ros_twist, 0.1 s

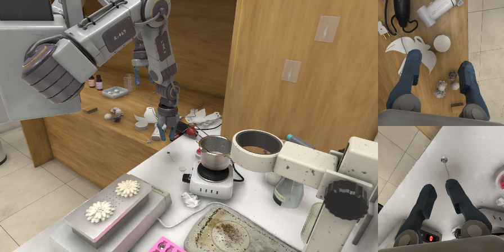R 342 -72 83, -1 0 -100, 100 -7 -1, 14. L 340 179 208, 3 -21 -98, -99 -13 0, 50. Base. Camera 66 -769 530, 41 78 -47, 90 -44 5

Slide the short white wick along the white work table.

right_twist: {linear: {x: 0.003, y: -0.003, z: -0.012}, angular: {x: 0.00, y: 0.00, z: 0.00}}
right_gripper: {position: 0.014}
left_twist: {linear: {x: 0.000, y: 0.000, z: 0.000}, angular: {x: 0.00, y: 0.00, z: 0.00}}
left_gripper: {position: 0.050}
cmd_vel: {linear: {x: 0.000, y: 0.000}, angular: {z: 0.00}}
